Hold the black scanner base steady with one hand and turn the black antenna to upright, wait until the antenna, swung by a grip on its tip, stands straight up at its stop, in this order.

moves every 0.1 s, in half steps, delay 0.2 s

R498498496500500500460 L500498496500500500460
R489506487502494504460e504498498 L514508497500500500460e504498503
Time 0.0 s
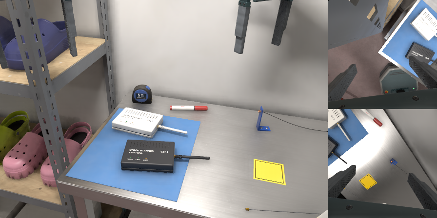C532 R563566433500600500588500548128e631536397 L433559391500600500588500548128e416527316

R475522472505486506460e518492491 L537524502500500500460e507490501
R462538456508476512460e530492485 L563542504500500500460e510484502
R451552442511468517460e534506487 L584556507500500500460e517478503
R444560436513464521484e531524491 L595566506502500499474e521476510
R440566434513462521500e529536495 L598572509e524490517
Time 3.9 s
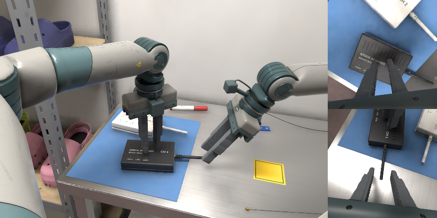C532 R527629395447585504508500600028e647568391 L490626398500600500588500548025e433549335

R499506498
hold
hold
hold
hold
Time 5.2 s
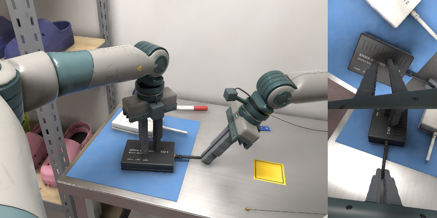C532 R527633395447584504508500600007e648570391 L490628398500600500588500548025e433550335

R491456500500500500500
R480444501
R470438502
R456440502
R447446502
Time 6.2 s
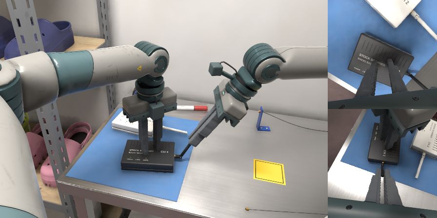C532 R515616396448585504508500600008e634563398 L490628398500600500588500548025e433550335

R473496500
R482496500
hold
hold
L501512497
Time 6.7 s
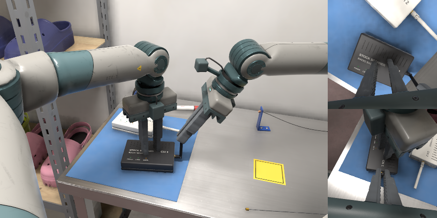C532 R510616396448585504508500600007e629563400 L490628398500600500588500548025e433550335

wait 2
R491496500501500502533
R493492499 L501508497
R505476497 L501490497
R521458496 L500466496
R547434495 L500434496
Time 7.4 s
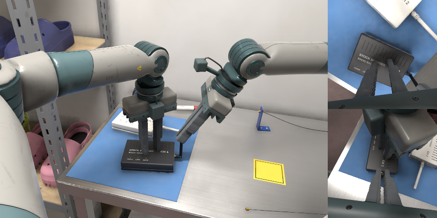C532 R510615396448586504508500600007e628562401 L490628398500600500588500548025e433550335

R569420490 L500408496
R577420488 L503396496
R571432489 L500406496
R548456494 L499438498
L497468499
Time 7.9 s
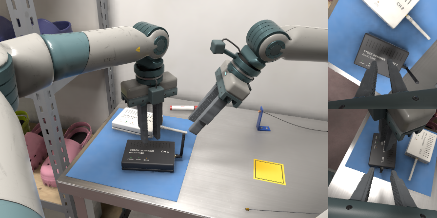C532 R521601395447585505508499600040e641556395 L490613398500600500588500548025e434541334

R507494496 L497490499
R501498497500500500500
hold
hold
hold
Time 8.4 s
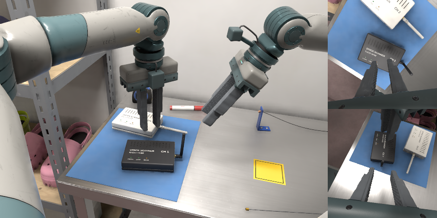C532 R525598395447585505508500600040e644555393 L490607398500600500588500548025e434539333

R484516499500500500481 L501520497e504508504
R470534502e470510515 L501544497
R454552503e455516522 L501566497
R448558504 L499576498
R448562504500498500500 L501580497
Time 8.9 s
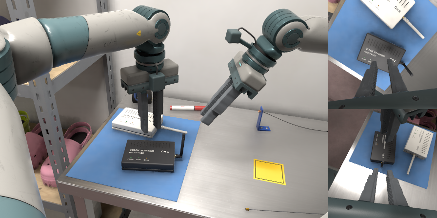C532 R522601395447585505508500600021e641556395 L491611398500600500588500548025e434541334

R452562502 L501578497
R462552499 L501564497500500500500
R474538497500500500500 L501544497
R485518496 L500524496
hold
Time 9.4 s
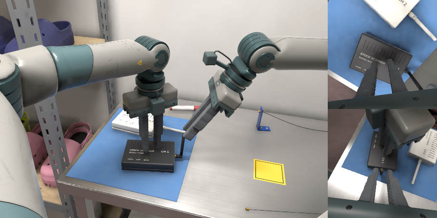C532 R512614396447585503507500600021e632562399 L491627398500600500588500548025e434550335

hold
hold
hold
R499498498500500500486
hold
hold
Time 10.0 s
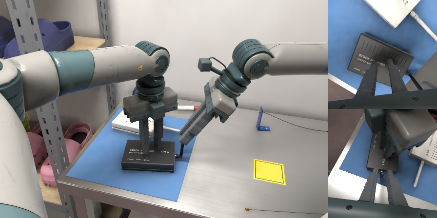C532 R511615396447585504507500600021e631563400 L491628398500600500588500548025e434550335

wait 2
R496498500
R493498499
R488498499
R488498499
hold
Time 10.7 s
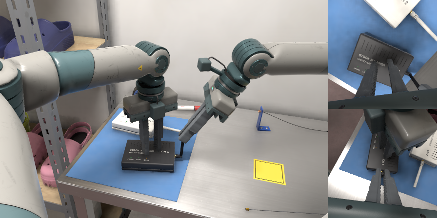C532 R511615396447585503507500600007e630563400 L491628398500600500588500548025e434550335

hold
R499498498500500500500
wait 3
R499498498500500500533
hold
hold
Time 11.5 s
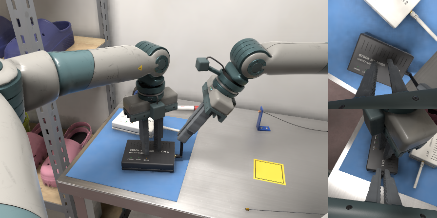C532 R510615396448585503507500600015e630563400 L491628398500600500588500548025e434550335

hold
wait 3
R507484496 L500494496
R521464496 L500472496
R540440496 L500438496
R561422492 L498406496
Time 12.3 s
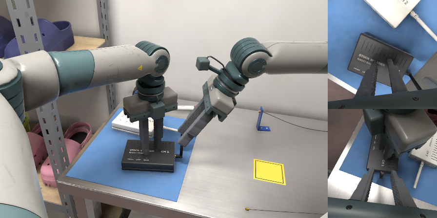C532 R511613396448585503507501600040e631562400 L491627398500600500588500548025e434549335

R572418491 L500396496
R574428492 L500402496
R553450494500500500500 L499430498
R530474496
hold
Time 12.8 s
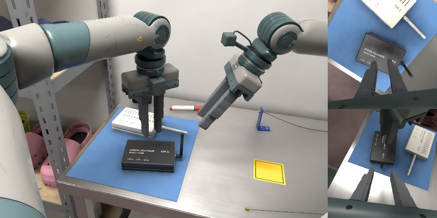C532 R525599395447585504507500600040e644556393 L491608398500600500588500548025e434539334

L498496496
R498498496
hold
hold
hold
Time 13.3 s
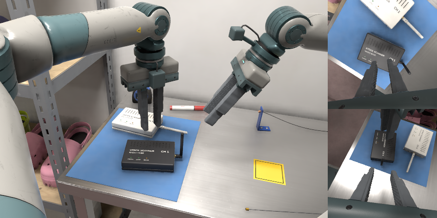C532 R526598395447585503507500600040e645556393 L491607398500600500588500548025e434538334

hold
hold
hold
hold
hold
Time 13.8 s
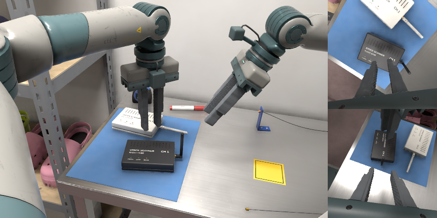C532 R526598395447585503507500600040e645555393 L491607398500600500588500548025e434538334

hold
hold
hold
hold
hold
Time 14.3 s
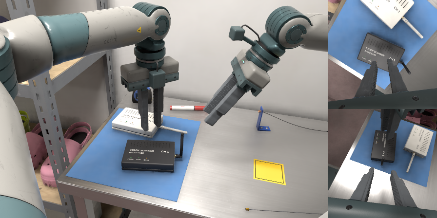C532 R526598395447585503507500600040e645555393 L491607398500600500588500548025e434538334

hold
hold
L499498498
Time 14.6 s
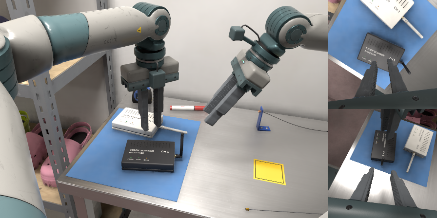C532 R526598395447585503507500600040e645556393 L491607398500600500588500548025e434538334

done
